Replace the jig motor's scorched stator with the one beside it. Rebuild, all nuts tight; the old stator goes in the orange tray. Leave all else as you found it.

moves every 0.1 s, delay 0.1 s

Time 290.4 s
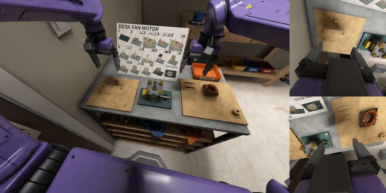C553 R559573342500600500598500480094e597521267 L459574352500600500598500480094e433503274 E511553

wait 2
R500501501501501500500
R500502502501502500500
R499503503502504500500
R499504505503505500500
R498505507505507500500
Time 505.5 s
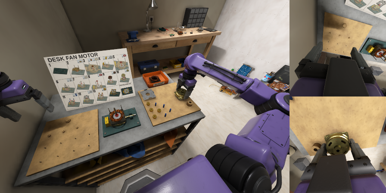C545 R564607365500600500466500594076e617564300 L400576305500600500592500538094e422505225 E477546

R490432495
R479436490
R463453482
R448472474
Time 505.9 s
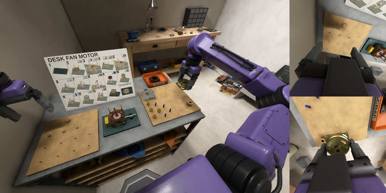C545 R562589364500600500466500594076e615557302 L400576305500600500592500538094e422505225 E477546

R438488469
R433496467
R432499466e473475514
R431500466e469475515
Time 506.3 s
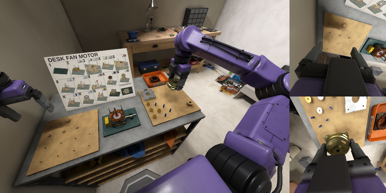C545 R542582354501600500466500594076e608547305 L400576305500600500592500538094e422505225 E477546

R431500465e465475515
R430500465e461473514
R430501465e457473513
R430501466500501501500e453474512
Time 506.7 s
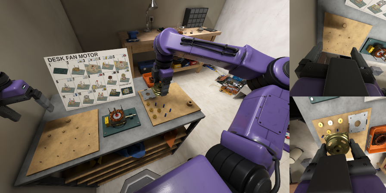C545 R520582344501600500466500594076e598539310 L400576305500600500592500538094e422505225 E477546

R431500466e449475510
R431500466e446477508
R430500465e443479506
R430501465e440482504
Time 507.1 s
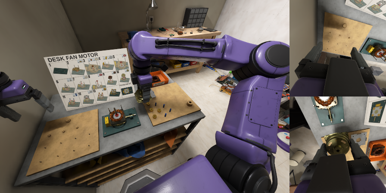C545 R499582333501600500467500594076e582530313 L400576305500600500592500538094e422505225 E477546

R430501465e438485500
R432502467e439489498
R444509473
R459516480
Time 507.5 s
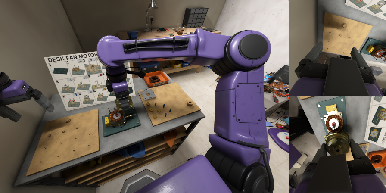C545 R480582324501600500467500594076e563525314 L400576305500600500592500538094e422505225 E477546

R476521488
R489519494
R496513498
hold
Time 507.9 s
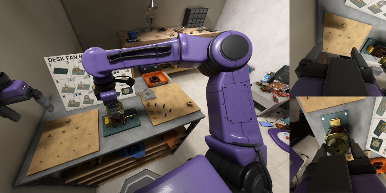C545 R469588319500600500467500594076e553525314 L400576305500600500592500538094e422505225 E477546

hold
hold
hold
R500502501
R500504501500501500500
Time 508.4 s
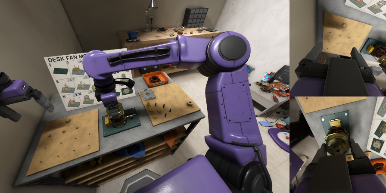C545 R469589319500600500467500594076e553526315 L400576305500600500592500538094e422505225 E477546

R499505501
R500506500
R500506500
R500506500
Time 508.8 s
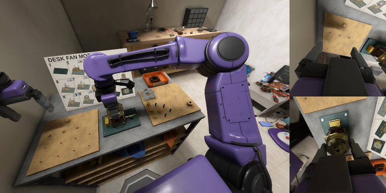C545 R469591319500600500468500595076e552526315 L400576305500600500592500538094e422505225 E477546

R500505500
hold
hold
hold
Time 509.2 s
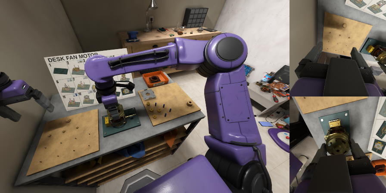C545 R469592319500600500468500595076e552527316 L400576305500600500592500538094e422505225 E477546

hold
R500507500
R500515500
R500522500e498510507
R500523500
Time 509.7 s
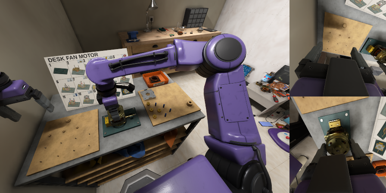C545 R469595319500600500468500595076e552527316 L400576305500600500592500538094e422505225 E477546

R500519500
R500514500
R500508500
R500504500
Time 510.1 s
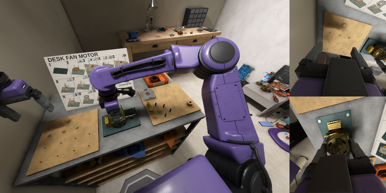C545 R469601319500600500468500595076e551530318 L400576305500600500592500539094e422505225 E477546

hold
hold
hold
R500500500500500500514
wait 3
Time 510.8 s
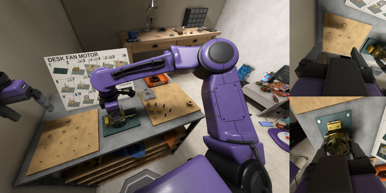C545 R469601319500600500468500595076e551530318 L400576305500600500592500538094e422505225 E477546

hold
hold
R500498500
R500488500
R500476500
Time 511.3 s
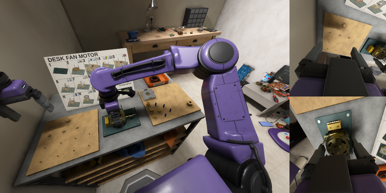C545 R469601319500600500468500595090e551530318 L400576305500600500592500538094e422505225 E477546

R500464500500501500500
R503458500500503500500e506486490
R514459506500508500500
R528465513500514500500
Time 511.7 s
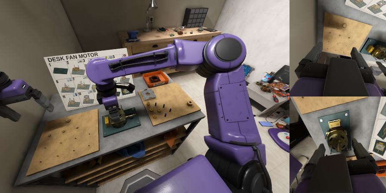C545 R469592319500600500469500595090e552527315 L400576305500600500592500539094e422505225 E477546

R544476521500518500500
R554487525500521500500e550497493
R561495528500522500500e554503494
R563499529499523499500e555507494
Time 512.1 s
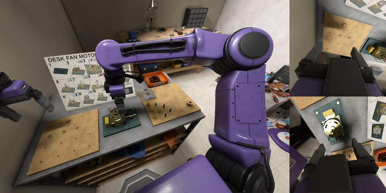C545 R480584324499600501485499599090e563523313 L400576305500600500592500538094e422505225 E477546

R564500530499523499500
R564501530499523499500
R564501530500523499500
R563504530500523499500e547516488
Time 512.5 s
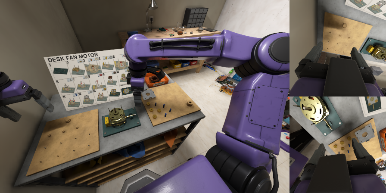C545 R497583332499600500507500600090e580526310 L400576305500600500592500538094e422505225 E477546

R556517526500522499500e541521492
R546532521500521499500e534524497
R530544514500517499500e522522502
R516547507500513499500e513518505
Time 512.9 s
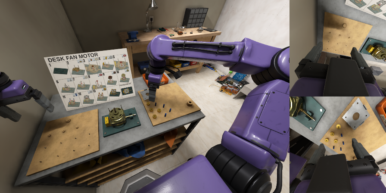C545 R517587342499600500534500594090e594532307 L400576305500600500592500538094e422505225 E477546

R506535503500508499500
R502521500
hold
hold
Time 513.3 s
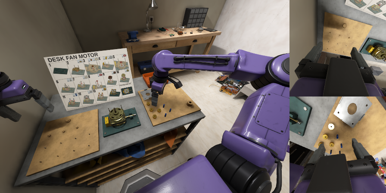C545 R522599344500600500544500590090e597536308 L400576305500600500592500538094e422505225 E477546

hold
hold
R500505500500500500460
R500511500500500500460
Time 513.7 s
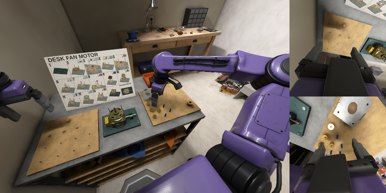C545 R522600344500600500545500589090e597536309 L400576305500600500592500538094e422505225 E477546

R500519500500500500460
R500523500500500500469
R500525500
R500524500
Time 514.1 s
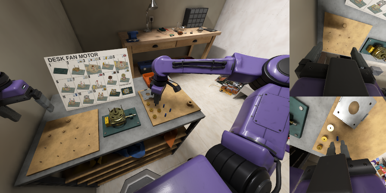C545 R522603344500600500545500589021e597538310 L400576305500600500592500538094e422505225 E477546

R500518499
hold
hold
hold
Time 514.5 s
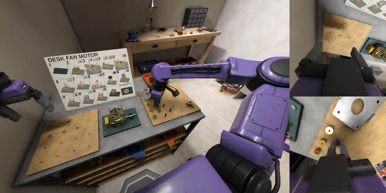C545 R522610344500600500545500589018e597539311 L400576305500600500592500538094e422505225 E477546

R500500500
hold
R500500500500500500482
hold
hold
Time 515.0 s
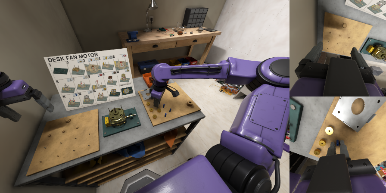C545 R522611344500600500545500589018e597539311 L400576305500600500592500538094e422505225 E477546

hold
R500497500
R500483500e502498497
R500465500e502492493
R500447500e501485489
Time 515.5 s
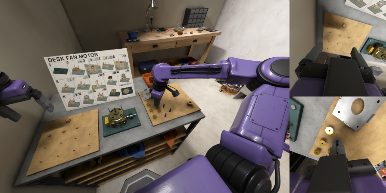C545 R522611344500600500545500589007e597539311 L400576305500600500592500538094e422505225 E477546

R498436498e497478486
R487438490500500500500
R473447480
R458465469
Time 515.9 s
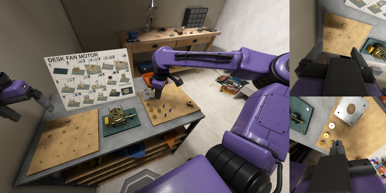C545 R521592343500600500545500589007e596534307 L400576305500600500592500538094e422505225 E477546

R448481462e462471498
R442492457e457475500
R440498455e454478501
R439500454e450479499
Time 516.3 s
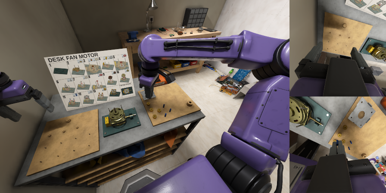C545 R507583333501600501545499589007e586524306 L400576305500600500592500539094e422505226 E477546

R440501455e449481497
R446505459e452486497
R454508466
R469512477
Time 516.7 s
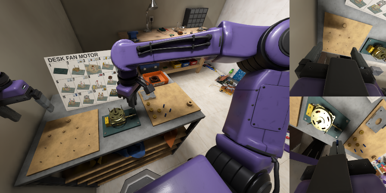C545 R488583319501600500545499589007e569517305 L400576305500600500592500539094e422505225 E477546

R483514488
R494511495
hold
hold
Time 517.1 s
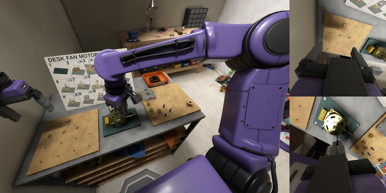C545 R480587314500600500545500589007e562516305 L400576305500600500592500538094e423505225 E477546

R500501500
hold
hold
R500502500
R500504501
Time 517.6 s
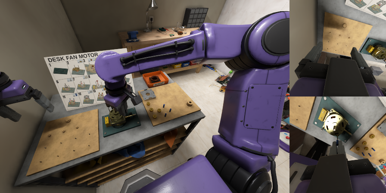C545 R480588313500600500545500589007e562516305 L400576305500600500592500538094e422505225 E477546

R500505500
R500505500
R500505500
R500505500
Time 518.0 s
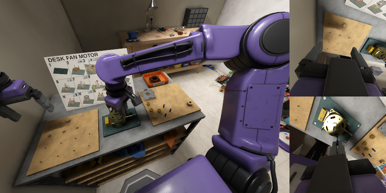C545 R480589314500600500545500589007e562516305 L400576305500600500592500538094e422505225 E477546

hold
hold
hold
hold
R500507500
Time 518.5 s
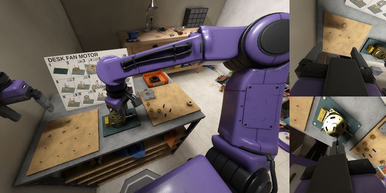C545 R480590314500600500545500589007e562517306 L400576305500600500592500538094e422505225 E477546

R500514500
R500520500
R500521500
R500518500e498506507
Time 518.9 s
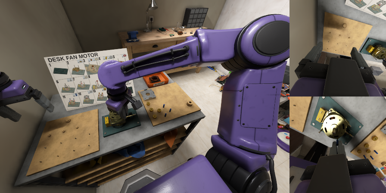C545 R480594314500600500545500589007e561517306 L400576305500600500592500538094e422505225 E477546

R501514500
hold
R500504500
hold
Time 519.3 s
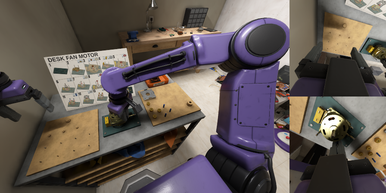C545 R480599314500600500545500589007e560519308 L400576305500600500592500538094e422505225 E477546

hold
hold
R500501500500500500511
hold
hold
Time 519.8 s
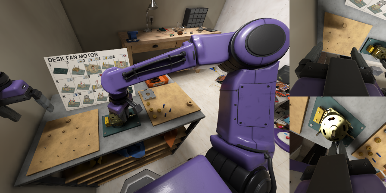C545 R480599314500600500545500589018e560519308 L400576305500600500592500538094e422505225 E477546

hold
R500499500
R500489500
R501476500
R503461501
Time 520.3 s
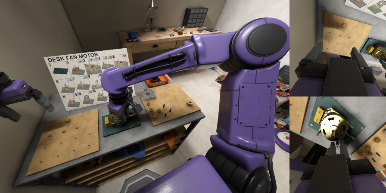C545 R480598314500600500545500589018e560519308 L400576305500600500592500538094e422505225 E477546

R509455502
R526463506e530497491
R544477511e546504495
R559490515e558512497
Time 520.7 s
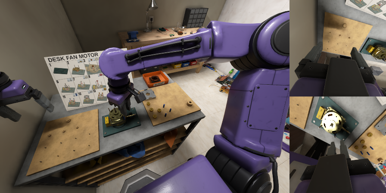C545 R484585315500600500545500589018e565516304 L400576305500600500592500538094e423505226 E477546

R566496517e563519497
R569499517500499499500e566530500
R568501517e566541502
R568502517500499499500e564549502
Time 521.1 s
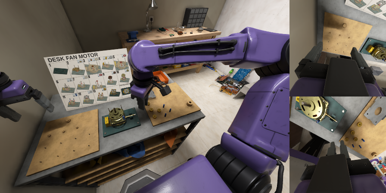C545 R502583319499600500545500589018e584521303 L400576305500600500592500538094e422505225 E477546

R567505517e559555500
R560517516e551556498
R549532513e541553497
R532544508
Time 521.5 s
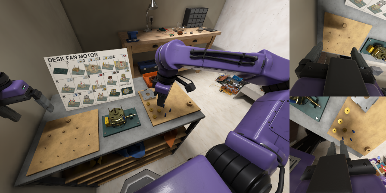C545 R524585325499600500544500590018e604538303 L400576305500600500592500538094e422505225 E477546

R517547504
R507536501
hold
hold
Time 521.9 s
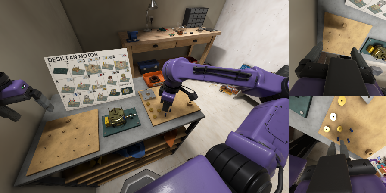C545 R530598326500600500544500590018e611549303 L400576305500600500592500539094e422505225 E477546

hold
hold
hold
R499513500
R499525500
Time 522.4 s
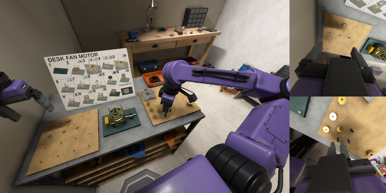C545 R531599326500600500544500590018e611550303 L400576305500600500592500538094e422505225 E477546

R500533500
R500531500
R500522500500499500500
hold
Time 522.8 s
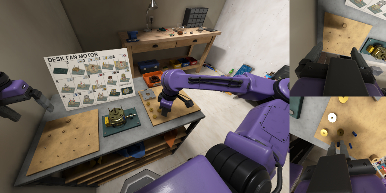C545 R530609326500600500544500590018e611552304 L400576305500600500592500538094e422505225 E477546

hold
hold
hold
R500500500500500500482
hold
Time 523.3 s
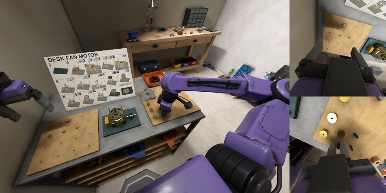C545 R530611326500600500543500590018e611553305 L400576305500600500592500538094e422505225 E477546

R500500500
hold
R500497500
R500484500
R500466500
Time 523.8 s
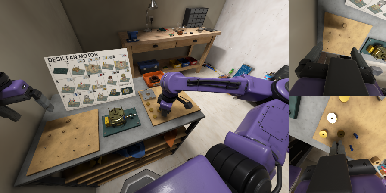C545 R530611326500600500543500590007e611553305 L400576305500600500592500538094e422505225 E477546

R500448500e498484495
R497438500
R485439499
R470446499
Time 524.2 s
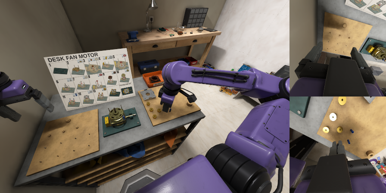C545 R530598327500600500544500590007e611549304 L400576305500600500592500538094e422505225 E477546

R451463498
R438479497e446458517
R429492497
R426498497
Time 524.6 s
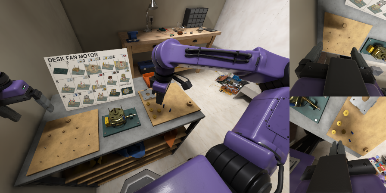C545 R518584326501600500544499590007e599535306 L400576305500600500592500538094e422505226 E477546

R425500497
R425501497e431483514
R425501497e430489512
R425501497e430494509
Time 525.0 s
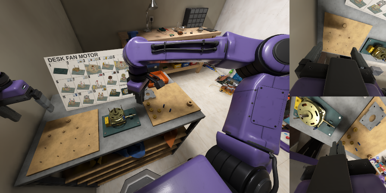C545 R495583326501600500544500590007e577526311 L400576305500600500592500538094e422505225 E477546

R425501497e429498504
R426502497e430502500
R433505497e436506498
R444508497e447509498
